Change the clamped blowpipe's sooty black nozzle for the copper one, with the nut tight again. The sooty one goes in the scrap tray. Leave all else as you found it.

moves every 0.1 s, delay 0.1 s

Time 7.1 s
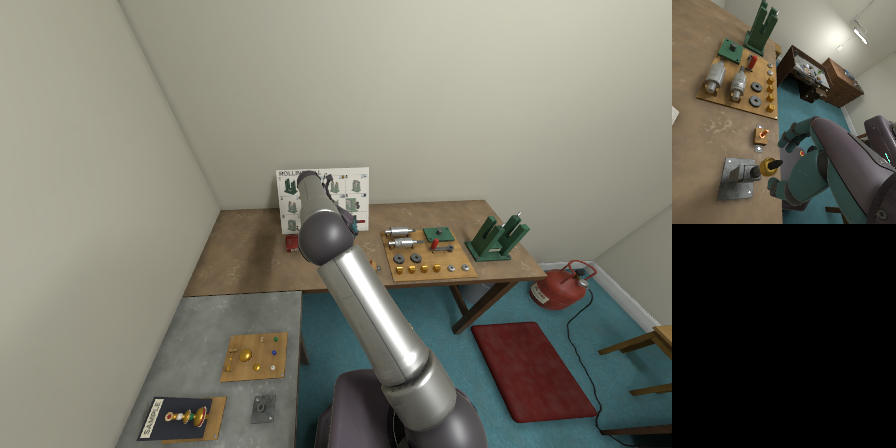C545 R508656390501600500589499454045t515517624i524577625m506577625r490540566l478539560e498579318

R501518498
hold
hold
R501500499
hold
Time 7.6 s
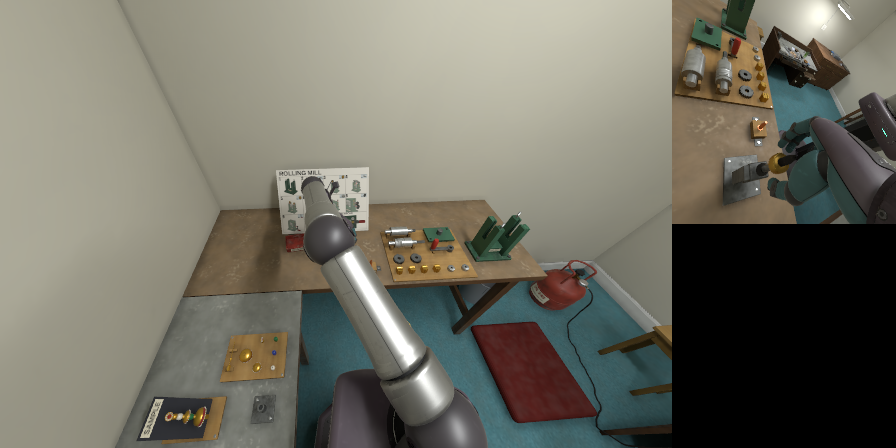C545 R508662390500600500585500447045t515516624i524577625m506577625r490540566l478539560e498582320

hold
R501499500t500504500i500498500m500499500
R500499500t501513498i500494499m500494499r500500498l501500498
Rt500505500i500495500m500496500r500501500l501500500
Rt500503500i500496500m500496500r500501500
R501499499t499500502i500497501m500497501r500500501
Rt500501501i500496500m500496501
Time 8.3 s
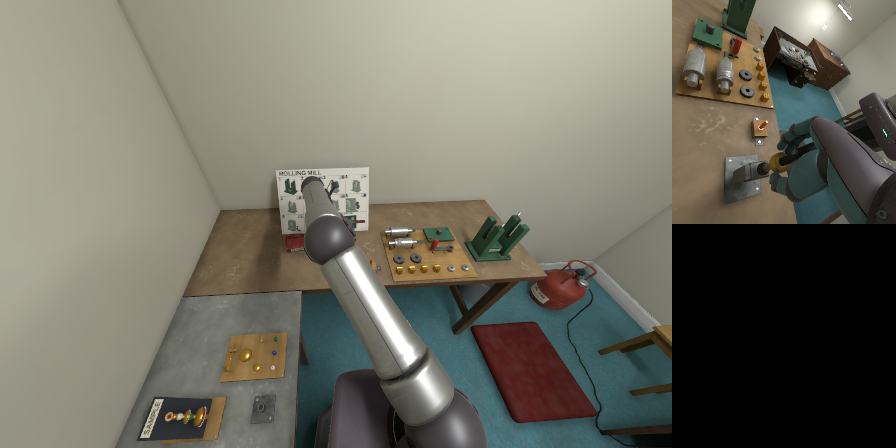C545 R508662390500600500585500447033t515524624i524571625m506572625r490541566l479539560e498582320

Rt500503500i500495500m500496500
Rt500505500i500494500m500495500
Rt500505500i500495500m500495500
Rt500504500i500495500m500495500
Rt500504499i500497499m500498499
Rt501517495i499491497m499493497r500500498l500500498
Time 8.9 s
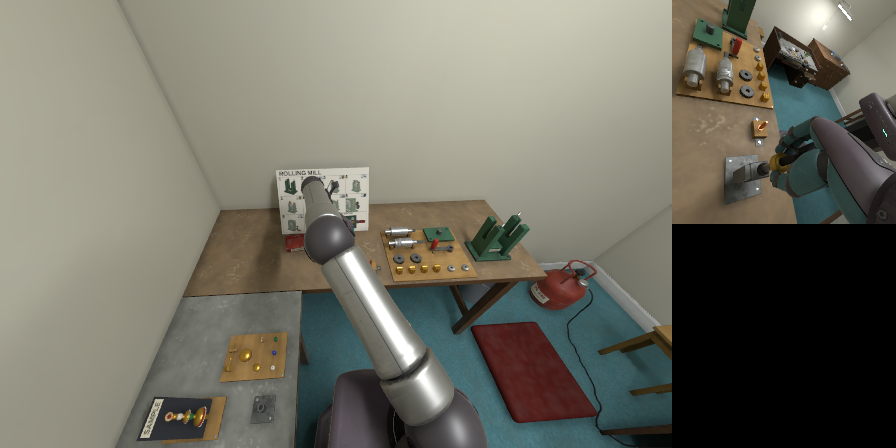C545 R508662390500600500585500447022t515528625i524564625m506566625r490540566l479539559e498582320

Rt503530488i498485495m499487494r500500497
R501499499500498500500t504536484i497482493m499484492l500500497
R501499498500492500500i497482493m500484493r500500497
R501498498500484500500i497481493m500484493r500500497l501501497
R501498498500476500500r500500497
R501498499500470500500t501534485r500500497l501501498
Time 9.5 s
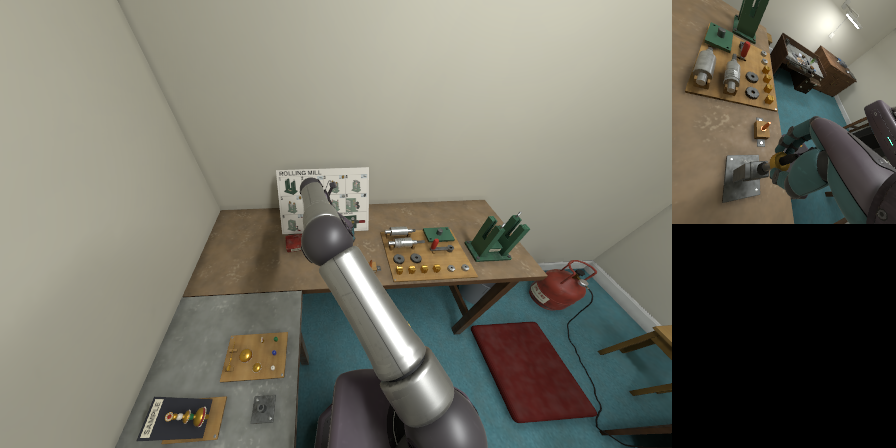C545 R508662390500600500592500460019t518530624i525564625m506565624r490540561l479540555e497579317

R501498498500466500500r500500497l500500498
R501498498500463500500
R501498499500459500500t496534485r500501497l500500498
R501498499500459500500
R501498499501469500500t492533485m500486494l500501498
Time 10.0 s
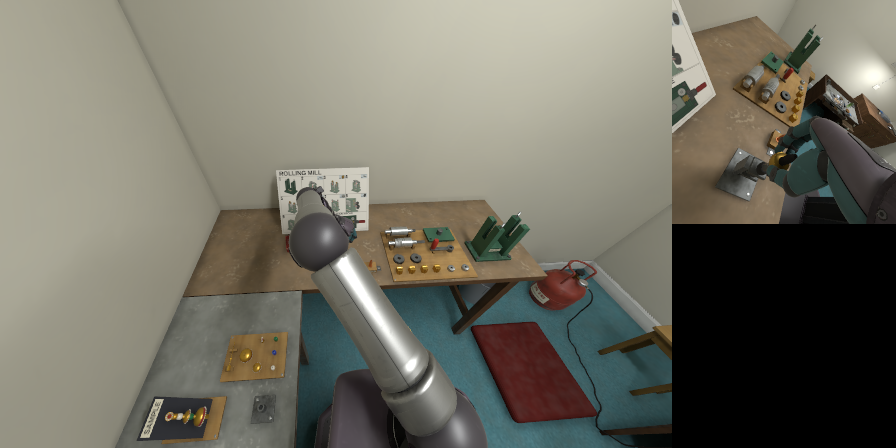C545 R508662390500600499599500512018t523530624i525563625m505563624r490541557l479540552e494568307

hold
Rt493534485r499501499
hold
R502499497
Rt499533485m500482492r500502499l500501500
